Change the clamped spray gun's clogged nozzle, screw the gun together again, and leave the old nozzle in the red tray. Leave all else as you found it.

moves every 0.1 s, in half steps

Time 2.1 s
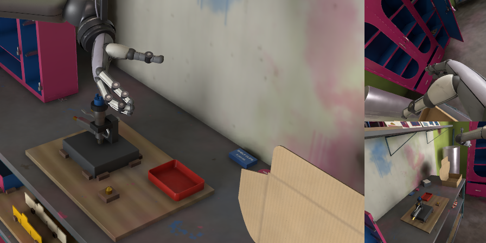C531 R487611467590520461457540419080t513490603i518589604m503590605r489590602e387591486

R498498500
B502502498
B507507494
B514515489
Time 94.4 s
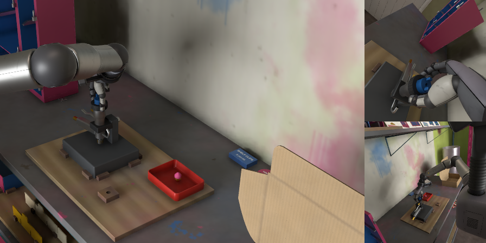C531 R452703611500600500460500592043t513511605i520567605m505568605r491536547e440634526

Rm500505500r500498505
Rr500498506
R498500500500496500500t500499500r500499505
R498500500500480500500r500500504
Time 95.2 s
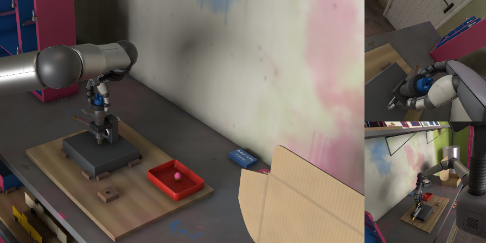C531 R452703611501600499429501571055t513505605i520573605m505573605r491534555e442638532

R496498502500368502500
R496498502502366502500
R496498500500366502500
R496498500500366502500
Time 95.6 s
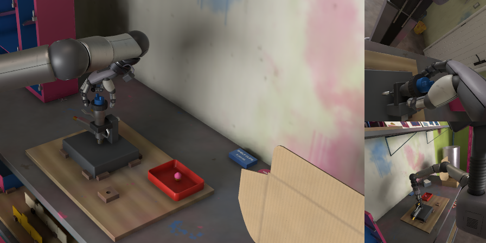C531 R452703611500600500401500512055t513505605i520573605m505573605r491534555e442642550

R496498500500366500500
R496498500500366500500
R496496500500366500500
R496496500498366500500e471464551
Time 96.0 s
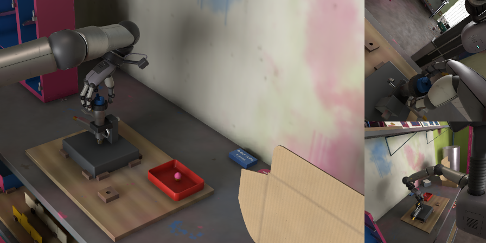C531 R452703611500600501426500432055t513505605i520573605m505573605r491534555e439642564

R498496500498366500500e467442539
R498496500498366500500
R498498500500366502500
R498498498500366502500
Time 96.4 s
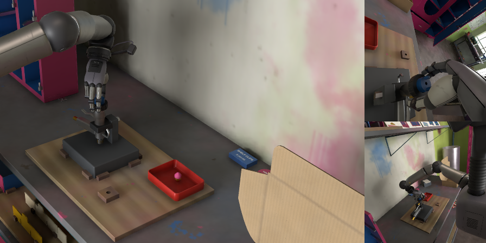C531 R452703611500600500494500400055t513505605i520573605m505573605r491534555e434634568

R498498498500366502500
R498498500500366500500
R496498500500366500500
R496498500500366500500
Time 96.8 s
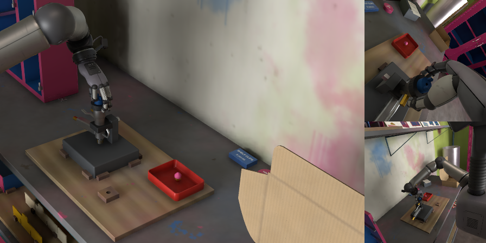C531 R452703611500600500565500424055t513505605i520573605m505573605r491534555e434627561

R496498500500366500500
R496498500500366500500
R496498500500366500500
R496498500500366500500
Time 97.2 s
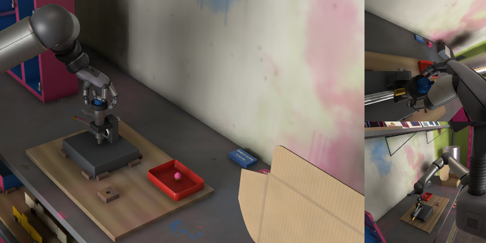C531 R452703611500600500600500491055t513505605i520573605m505573605r491534555e436623547

R496498500500368500500
R496498500500366500500e503526386
R496500502500370500500t500503500i500496500m500496500
R498498502502388500500t500511500i500489500m500489500
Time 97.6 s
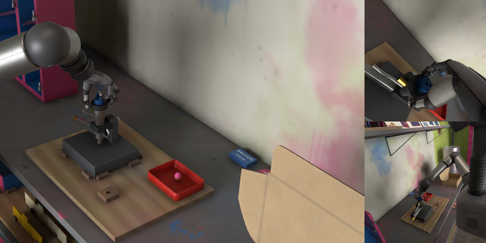C531 R452703611499600499578501562054t513506605i520572605m505572605r491534555e437626528

R498498502502412500500t500509500i500496500m500496500r500500499e497518452
R500496502502446500500t500501500i500498500m500498500r501500500
R498498502t500499500i500499500m500499500
R498498502500490498500t500514498i499491499m500492499r500500499
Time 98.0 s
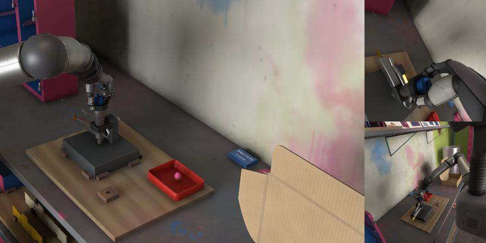C531 R452703611499600500548500588043t513511605i520567606m505567605r492534555e436628522

R498500502500500498500t502529492i499485497m500486496r500500497
R498500502500520500500t503535488i498482496m499483494
R498498502500544500500t502530490i498485496m499485495r500500498
R500498502498580500500t502527492i498485497r500500498
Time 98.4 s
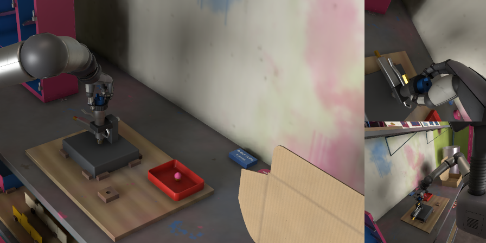C531 R452703611499600500555500583036t513515604i520564605m505564605r492534552e436628523

R500498502498606498500t501522494i499488498m500488497r500500498e506482566
R500498500500626498500t500518496i499490498m501490498r500500498
R500498500502632498500t500514498i499492499m501492499r500500498
R500498500502636498500t500510498i499494499m500494499r500500498
